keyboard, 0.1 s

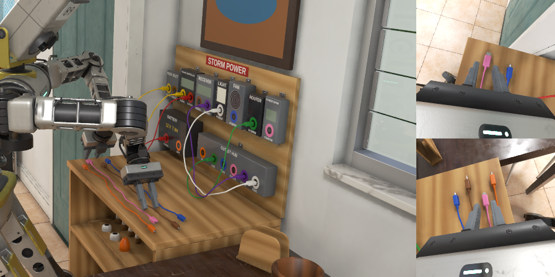R -121 623 1490, 33 76 -56, -86 -1 -51, 24. L -371 624 1914, -35 77 53, 84 1 54, 30. Base. Camera 665, 2 27 96, 100 -7 0

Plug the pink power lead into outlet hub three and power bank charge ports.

R> d1 f3 s1 L> f3 w1
